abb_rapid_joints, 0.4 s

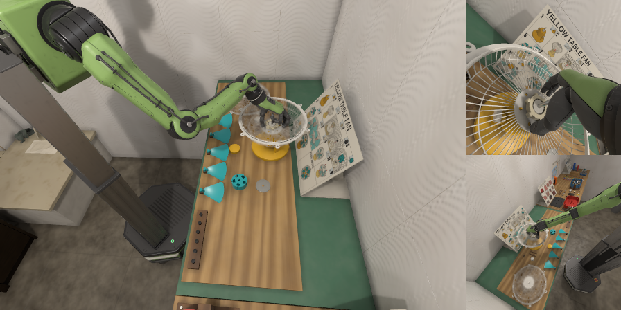R joints 10 37 83 -77 50, 477 -512 165, -12 -13 -98, 58 -82 3, 72, tips 15 3 124, 24 91 126, 6 90 125, -10 40 66. Torso joints 929. Base. Camera -152 -857 887, 44 42 -79, 62 -78 -7
MoveAbsJ [9.9,36.7,83.2,-76.7,50.3], vmax, fine, tool0;
g_MoveTo 71.9;
Set_thumb [15.4,3.5,124.1];
Set_index [23.6,90.6,125.6];
Set_middle [6.1,90.1,125.3];
Set_ring [-9.9,40.0,66.4];
Set_torso [928.9];
Set_base [0.0,0.0,0.0];

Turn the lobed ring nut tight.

g_MoveTo 58.6;
Set_thumb [15.4,11.8,124.1];
Set_index [23.6,84.8,125.6];
Set_middle [6.1,82.8,125.3];
Set_ring [-9.9,39.9,66.4];
